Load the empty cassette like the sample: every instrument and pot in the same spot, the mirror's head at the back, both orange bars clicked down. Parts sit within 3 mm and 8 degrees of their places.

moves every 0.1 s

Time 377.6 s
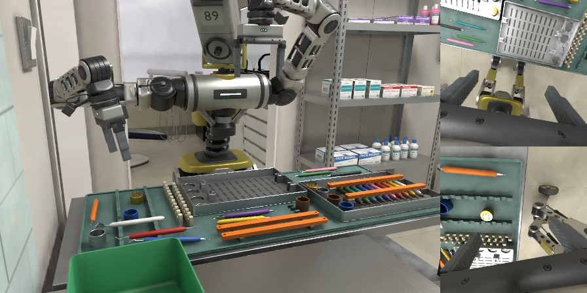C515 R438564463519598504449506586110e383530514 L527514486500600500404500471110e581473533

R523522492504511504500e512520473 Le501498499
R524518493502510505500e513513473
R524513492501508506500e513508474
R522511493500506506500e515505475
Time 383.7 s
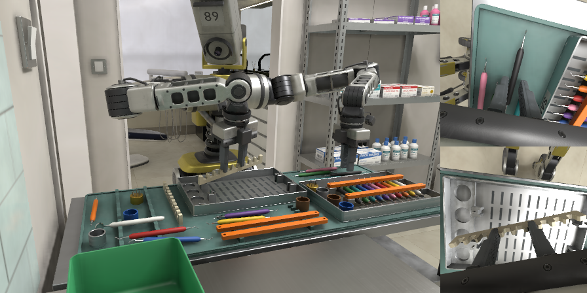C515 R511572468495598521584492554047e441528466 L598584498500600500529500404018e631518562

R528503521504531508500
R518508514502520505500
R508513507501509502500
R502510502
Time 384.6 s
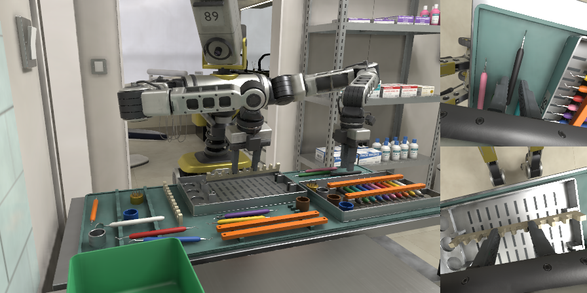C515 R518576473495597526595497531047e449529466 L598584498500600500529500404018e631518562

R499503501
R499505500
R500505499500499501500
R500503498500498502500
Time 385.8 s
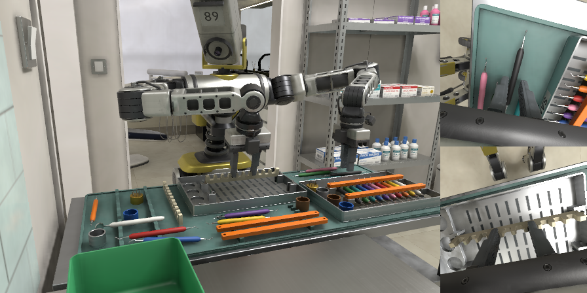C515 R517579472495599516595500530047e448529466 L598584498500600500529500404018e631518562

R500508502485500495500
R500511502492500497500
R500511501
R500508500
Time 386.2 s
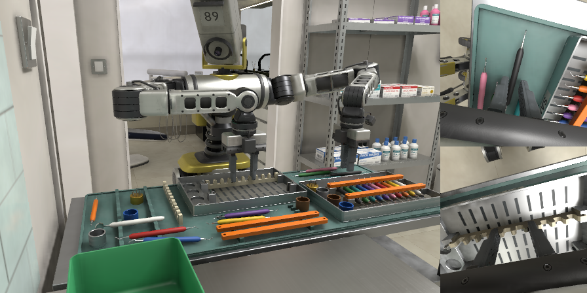C515 R517583473500600500595500530047e445529466 L598584498500600500529500404018e631518562

R500504500
hold
hold
R500501500500500500510
R500501500500500500503
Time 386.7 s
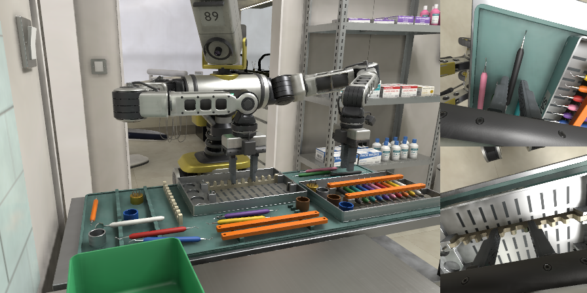C515 R517584473500600500595500530047e445530466 L598584498500600500529500404018e631518562

R500497500
R499490500
R493484494
R482481484
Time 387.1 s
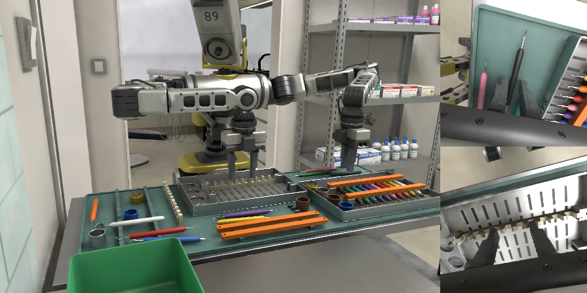C515 R516581472500600500595500530050e444528466 L598584498500600500529500404018e631518562

R470484473
R459492464500499500500
R452498458
R450500457
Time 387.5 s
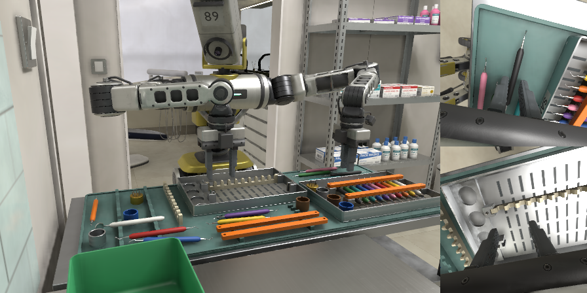C515 R499576457500600500595500531050e428527470 L598584498500600500529500404018e631518562

R451502457
R452505458e472500513
R459508465e480502510
R472510475e487504507
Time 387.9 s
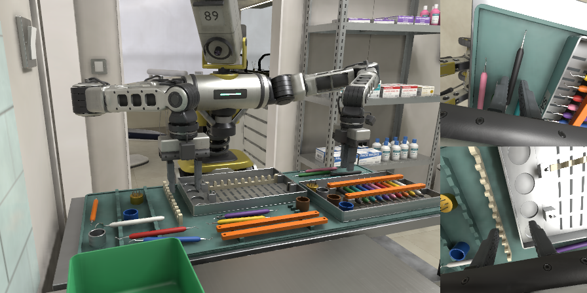C515 R479578440500600501595500530050e416529475 L598584498500600500529500404018e631518562

R485510486
R494505494
hold
hold
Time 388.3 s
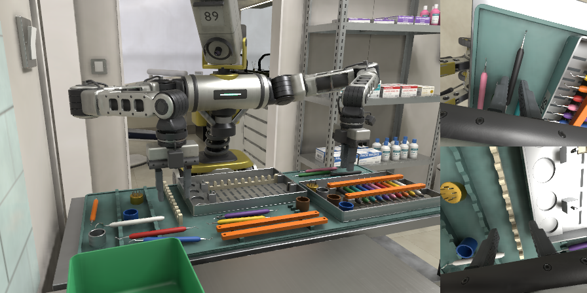C515 R474581436500600500595500531050e414530476 L598584498500600500529500404018e631518562

hold
hold
hold
R501499500
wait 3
R500500500500500500468
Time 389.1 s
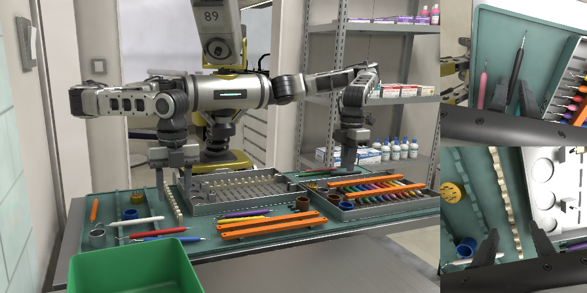C515 R475581436500600500595500531050e415530476 L598584498500600500529500404018e631518562

hold
hold
hold
R499500502
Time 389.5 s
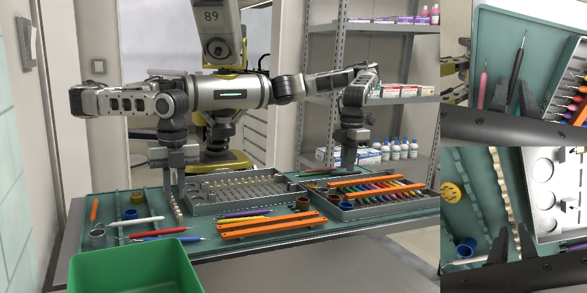C515 R475581436500600500595500531018e415530476 L598584498500600500529500404018e631518562

R498500506
R496500512
R494500518
R494505517
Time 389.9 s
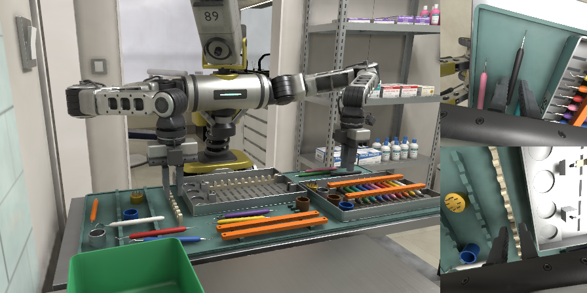C515 R473580441500600500595500531018e411530478 L598584498500600500529500404018e631518562

R496513511
R499517506500500500500
R500515502
R500510500
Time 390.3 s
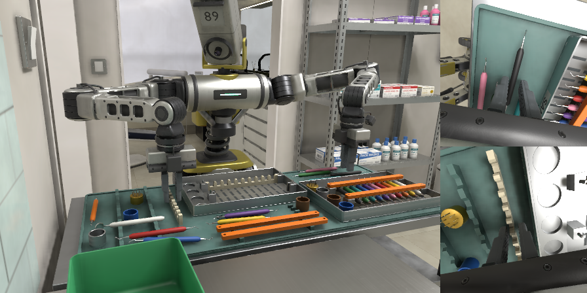C515 R472586445500600500595500531018e409532479 L598584498500600500529500404018e631518562

hold
hold
hold
R500500500500500500482
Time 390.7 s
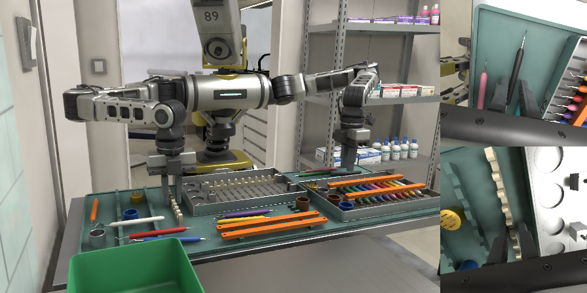C515 R472588444500600500595500531018e409532479 L598584498500600500529500404018e631518562

hold
hold
hold
R500494501
R500484501500499500500
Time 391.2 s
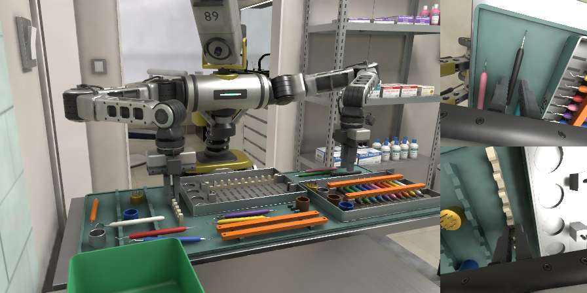C515 R472587445500600500595500531007e409532479 L598584498500600500529500404018e631518562

R507475501499493500500
R518470503497484500500
R530476507496474500500
R540488509494465501500
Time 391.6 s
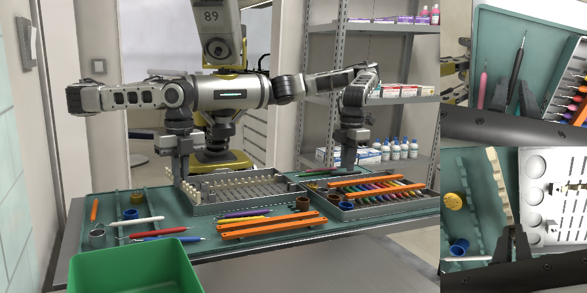C515 R480576446500600496586501552007e413528477 L598584498500600500529500404018e631518562

R544498510493460501500e529495485
R546500510493459502500e530494486
R545500510492459503500
R546500510492459504500
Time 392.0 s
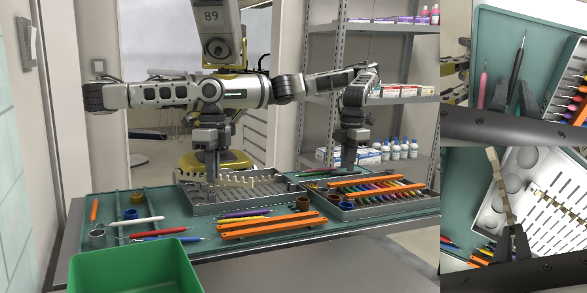C515 R499575450502599486540512591007e427526470 L598584498500600500529500404018e631518561

R545500510493460505500
R545500510492461506500
R538503509493466506500
R528509507495475505500
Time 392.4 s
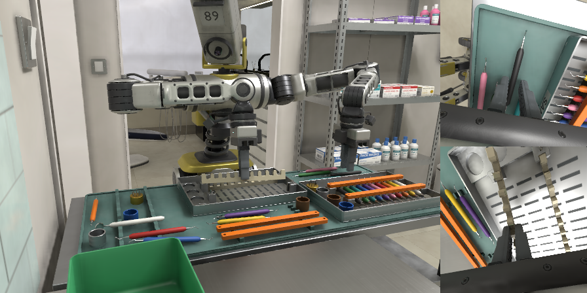C515 R518576454504597477482524596007e444525466 L598584498500600500529500404018e631518561

R516510504497486502500
R506505501499494500500
hold
R499500500
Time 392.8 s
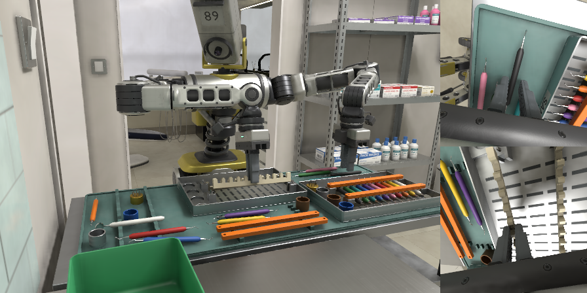C515 R523578455505597475469526592007e448526466 L598584498500600500529500404018e631518561

hold
R500502500
R500506500
R500507500
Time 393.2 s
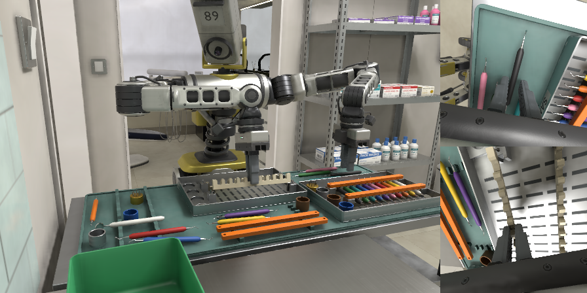C515 R522579455505597475469525592007e447527466 L598584498500600500529500404018e631518562

R500504501500499499500
R501503502500498499500
R502502502500499499500
R502502502
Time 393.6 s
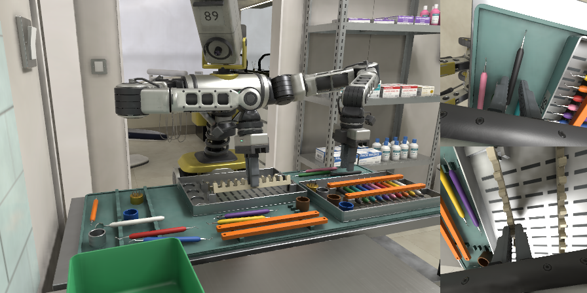C515 R523581456507596475469526591007e447528466 L598584498500600500529500404018e631518562

R501501502501501499500
R500501502502501500500
R500501502503501500500
R500502501508501502500
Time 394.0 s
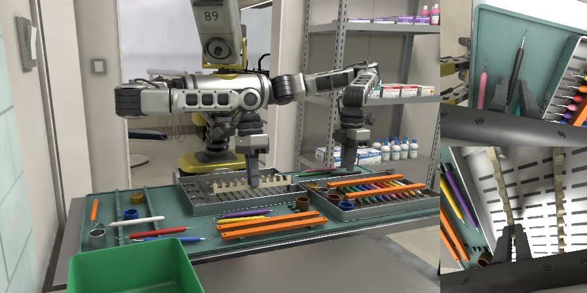C515 R523581456507597477470524592007e447528466 L598584498500600500529500404018e631518562

R500503500517501505500
R500507500518500506500
R500511500512500504500
R500511500506500502500
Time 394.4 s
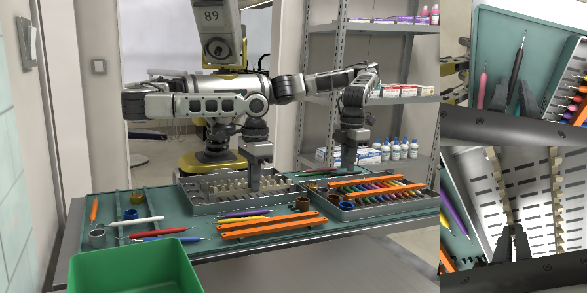C515 R523584456500600498470502595007e451531465 L598584498500600500529500404018e631518562

R500509500
R500506499
hold
hold
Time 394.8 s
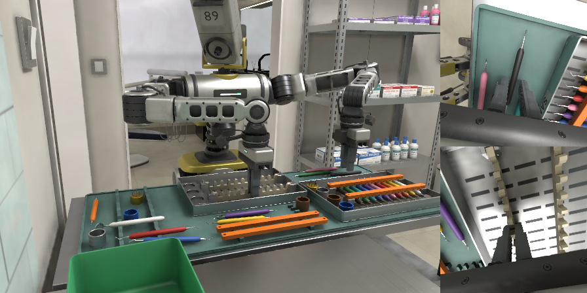C515 R523587456500600500470500595007e452532465 L598584499500600500529500404018e631518562

hold
R499501500500500500530 L500506500
L500511500
L499512500
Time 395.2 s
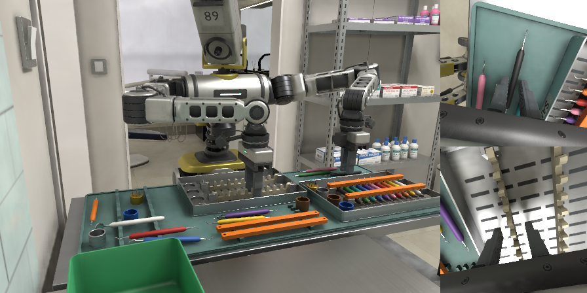C515 R523587456500600500470500595037e451532465 L598587498500600500529500404018e632518561

L499509500
hold
hold
L500500500
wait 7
L500500500500500500482
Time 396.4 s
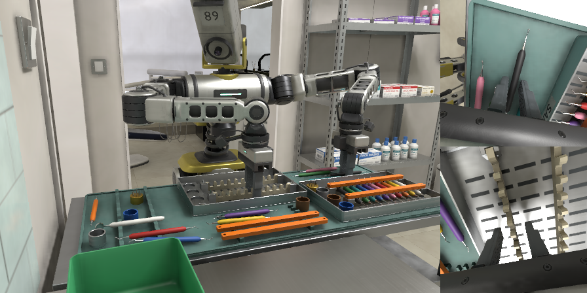C515 R523587456500600500470500595037e451532465 L598589498500600500529500404018e632519561

hold
hold
hold
R500498500 L499496499
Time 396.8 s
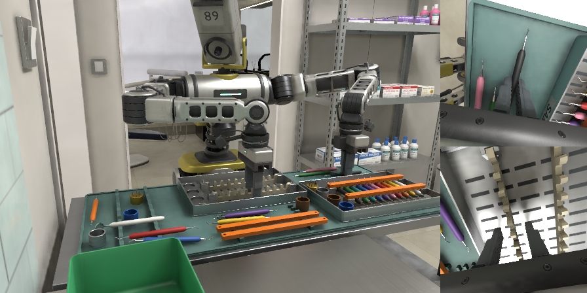C515 R523587456500600500470500595037e451532465 L598589498500600500529500404009e632519561

R500494500 L497490498500501500500
R495487496 L487481494500506500500
R487480490 L471473488500513500500
R474479481 L456473481500520500500e485476464
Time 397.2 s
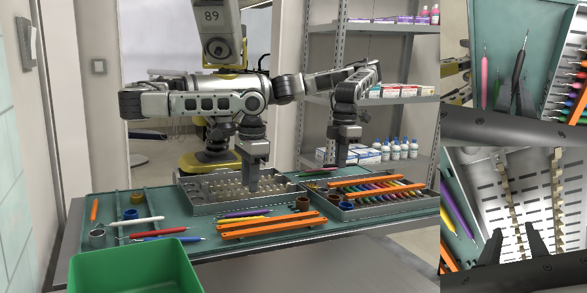C515 R519580453500600500470500595037e449530466 L589579495500600500516500401009e630515556

R459484472 L447483477500524500500
R450490465 L442492475500526500500
R447495462e462497508 L440498475500527500500
R446499462e466498509 L441500475500527500500
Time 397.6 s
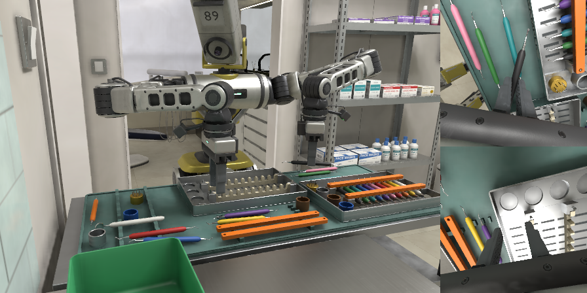C515 R497576438500600500470500595037e434528468 L564576484501600500476501403009e618507534

R446500462e471501509 L441500475500527501500
R446500462e477500508 L441500475500527501500
R446500462 L441500475499527501500
R446500462 L441500475499527501500
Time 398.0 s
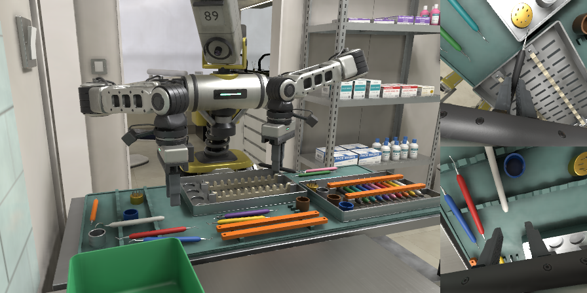C515 R473576421500600500470500595037e423528472 L537576474500600500439500421009e599508514

R446500462 L442500475500526500500
R447503462 L442501475500526500500e445508473
R448508463 L441501474499527500500e442510478
R456510469 L445504476499525500500e443514483
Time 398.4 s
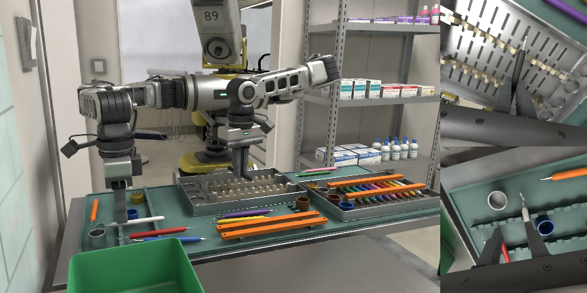C515 R449578406500600501470499595037e422528472 L511577463500600501413501451009e575512502

R469509478 L453510479499522500500e449516489
R484506487 L467513484499516501500e463514494
R495503494 L483511491499508500500
L495506496499503500500
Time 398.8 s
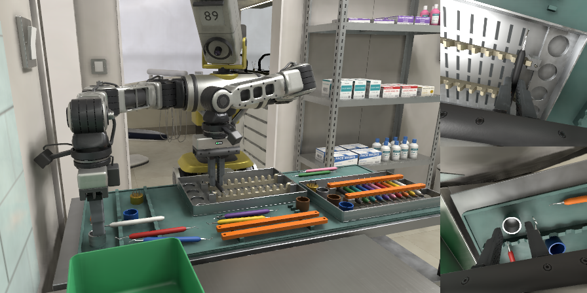C515 R443581401500600500470500595037e426529471 L499581458500600500405500469009e557518499

hold
hold
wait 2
L499500500
L499501500
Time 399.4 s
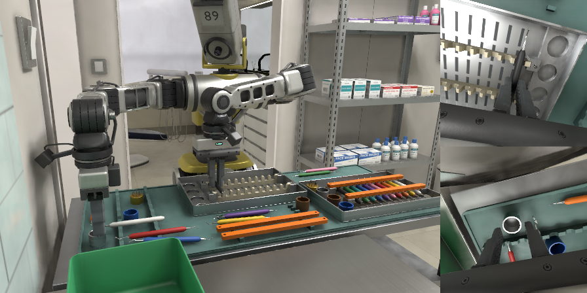C515 R443581401500600500470500595037e426529471 L499581458500600500405500470009e557518499

L499504500
L500507500
L500507500
L500505500
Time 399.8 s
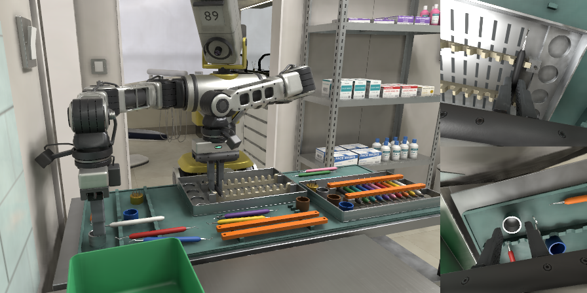C515 R443581401500600500470500595037e426529471 L498584458500600500405500470009e557519499

L500503500
hold
hold
hold
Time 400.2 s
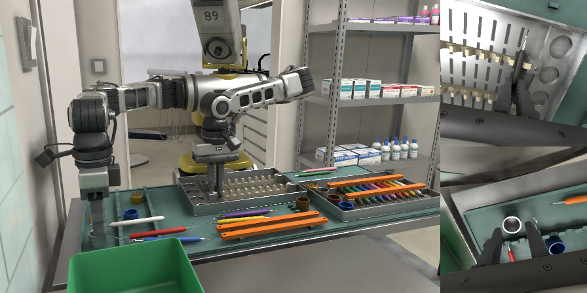C515 R443581401500600500470500595037e426529471 L498585458500600500405500470009e557520499

R500507500 L500500500500500500510
R500513499 L500500500500500500506
R500513499
R501509499
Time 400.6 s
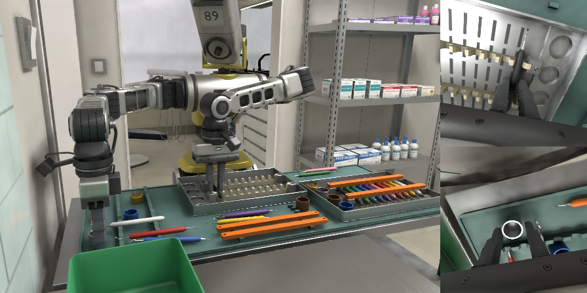C515 R443585400500600500470500595037e426531470 L498585458500600500405500470015e557520499

R501505500
hold
hold
hold
R500500500500500500463
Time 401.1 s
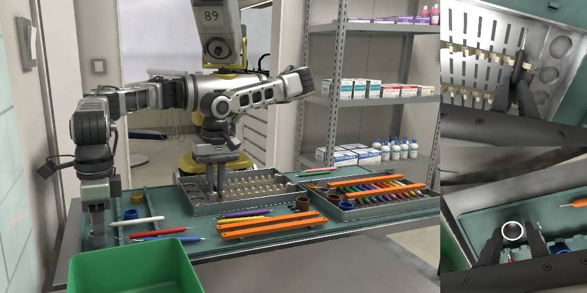C515 R443586400500600500470500595037e426532470 L498585458500600500405500470015e557520499

hold
hold
hold
R500494500 L500496500
R501484501 L501490500
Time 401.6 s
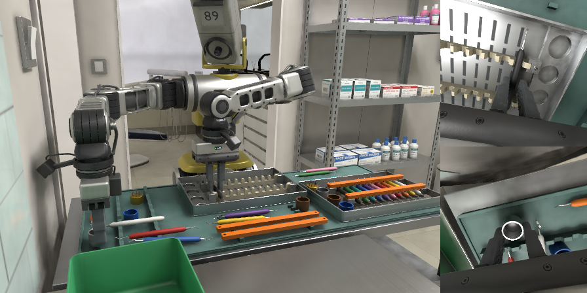C515 R443584400500600500470500595031e426531470 L498583458500600500405500470015e557519499

R505476507500497500500 L509484505500495500500
R512476518500493500500 L521481512500487500500
R520482530500488500500 L535484519500479500500
R527492541500484500500 L547492525500472500500
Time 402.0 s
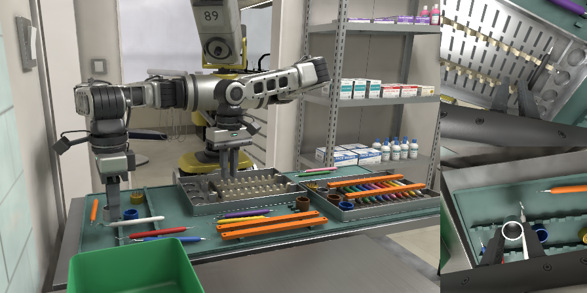C515 R450576410499600499457500590031e419528474 L510577464500600499414500448015e568513501

R532498548501481500500 L554498529500468500500
R534500551501480499500 L557500532501466500500
R535500552501479499500 L558500532501465500500e555486530
R535500552501479500500 L558500532501465500500e552487536
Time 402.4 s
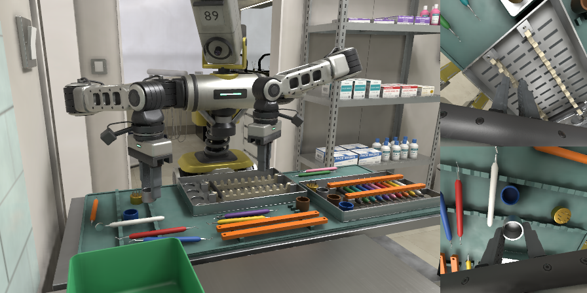C515 R465576432500600499432500573031e411529479 L535576477500600499451499413015e593507511

R536501552501480500500 L559501532501465500500e550491541
R536501552501479500500 L559501532500465500500e548496545
R534501549501480500500 L558504532500465500500e544500548
R529502543501483499500 L557511531501466500500
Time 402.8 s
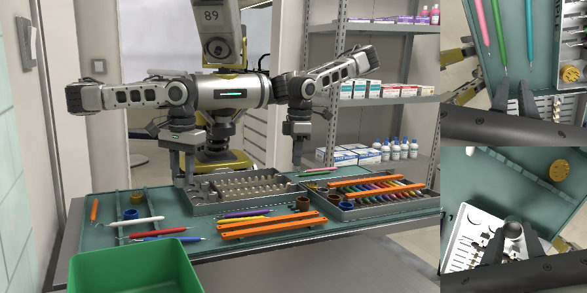C515 R478576451499600499415500552031e412528478 L557577489499600499495499400015e614504530

R522508532501487499500 L549515527501471500500
R513518517501493500500 L535515519501479499500
R505523506500498500500 L521512511501487499500
R501519502 L509506505
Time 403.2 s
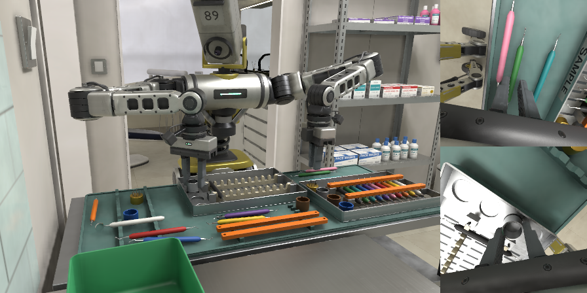C515 R484583460500600500409500542031e414531476 L574583498499600500529500404015e625510545

R500510501e499501501
R500504500e500499500
Re500500500 L500500499
hold
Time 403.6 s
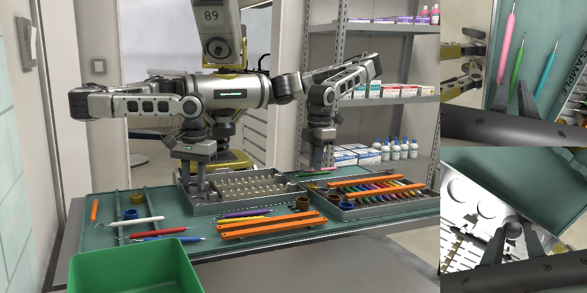C515 R484585460500600500409500542031e414531476 L574583498500600500529500404015e625510545

hold
R500501499500499500510 L500506499
R500501499500499500505 L500512499
R500500500500500500500 L499512499
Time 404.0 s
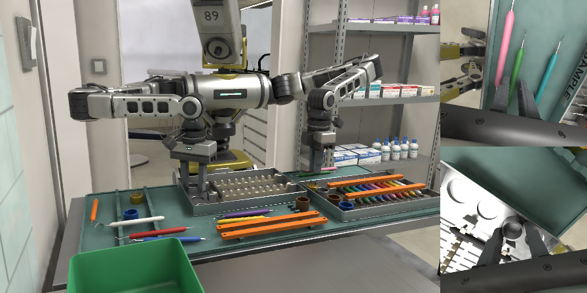C515 R484585460500600500409500541036e414532476 L574587498500600500529500404015e625511545

L499509500
hold
L500501500
hold
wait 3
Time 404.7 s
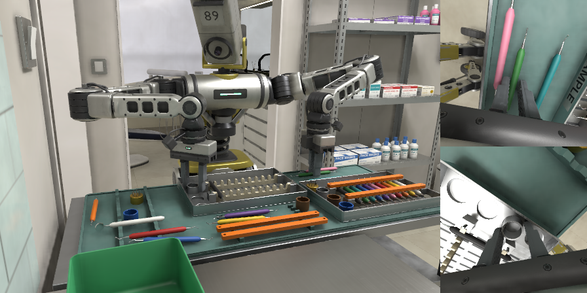C515 R484585460500600500409500541036e414532476 L573588498500600500529500404015e625512544

L500500500500500500485
hold
hold
hold
R500497500 L498497498500501500500
